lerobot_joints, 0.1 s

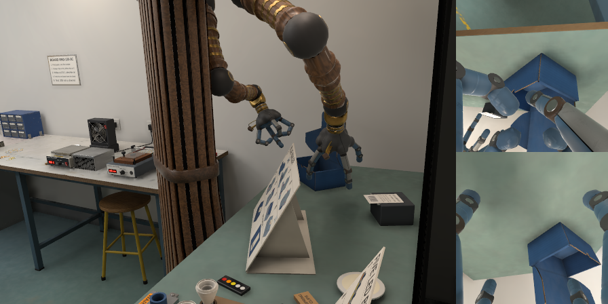R joints 100 73 -143 123 47 -37 -41, 372 -342 149, 25 34 -91, 8 93 37, 189, tips 0 -105 181, 104 -1 180, 0 103 180, -104 0 180. L joints 76 -50 -34 125 5 -97 -150, 370 62 149, 22 -52 -82, 24 85 -47, 15, tips 0 1 179, 34 0 132, 0 -34 132, -34 0 132. Torso joints 614. Base. Camera -517 -1513 629, 35 90 -27, 92 -38 -5
{"right_j1.pos": 99.8, "right_j2.pos": 73.4, "right_j3.pos": -142.6, "right_j4.pos": 123.2, "right_j5.pos": 47.2, "right_j6.pos": -36.8, "right_j7.pos": -41.3, "right_grip.pos": 97, "right_thumb_x.pos": 0.0, "right_thumb_y.pos": -105.4, "right_thumb_z.pos": 180.8, "right_index_x.pos": 104.0, "right_index_y.pos": -0.6, "right_index_z.pos": 180.4, "right_middle_x.pos": -0.4, "right_middle_y.pos": 103.3, "right_middle_z.pos": 180.1, "right_ring_x.pos": -103.9, "right_ring_y.pos": 0.3, "right_ring_z.pos": 180.2, "left_j1.pos": 76.3, "left_j2.pos": -50.1, "left_j3.pos": -34.5, "left_j4.pos": 125.2, "left_j5.pos": 5.0, "left_j6.pos": -97.3, "left_j7.pos": -149.7, "left_grip.pos": 8, "left_thumb_x.pos": 0.0, "left_thumb_y.pos": 0.5, "left_thumb_z.pos": 178.8, "left_index_x.pos": 34.0, "left_index_y.pos": 0.1, "left_index_z.pos": 131.8, "left_middle_x.pos": 0.4, "left_middle_y.pos": -34.0, "left_middle_z.pos": 131.7, "left_ring_x.pos": -34.2, "left_ring_y.pos": -0.1, "left_ring_z.pos": 132.1, "t1.pos": 614.3, "forward.pos": 0.0, "left.pos": 0.0, "turn_left.pos": 0.0}

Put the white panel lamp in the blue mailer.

{"right_j1.pos": 99.8, "right_j2.pos": 73.4, "right_j3.pos": -142.6, "right_j4.pos": 123.2, "right_j5.pos": 47.2, "right_j6.pos": -36.7, "right_j7.pos": -41.3, "right_grip.pos": 100, "right_thumb_x.pos": 0.0, "right_thumb_y.pos": -109.4, "right_thumb_z.pos": 179.3, "right_index_x.pos": 110.2, "right_index_y.pos": 0.4, "right_index_z.pos": 178.6, "right_middle_x.pos": -0.4, "right_middle_y.pos": 109.6, "right_middle_z.pos": 178.4, "right_ring_x.pos": -110.2, "right_ring_y.pos": 0.3, "right_ring_z.pos": 178.4, "left_j1.pos": 76.3, "left_j2.pos": -50.1, "left_j3.pos": -34.5, "left_j4.pos": 125.2, "left_j5.pos": 5.0, "left_j6.pos": -97.3, "left_j7.pos": -149.7, "left_grip.pos": 8, "left_thumb_x.pos": 0.0, "left_thumb_y.pos": 0.3, "left_thumb_z.pos": 178.7, "left_index_x.pos": 33.7, "left_index_y.pos": 0.1, "left_index_z.pos": 131.4, "left_middle_x.pos": 0.6, "left_middle_y.pos": -33.6, "left_middle_z.pos": 131.5, "left_ring_x.pos": -34.3, "left_ring_y.pos": -0.1, "left_ring_z.pos": 132.0, "t1.pos": 614.3, "forward.pos": 0.0, "left.pos": 0.1, "turn_left.pos": 0.0}
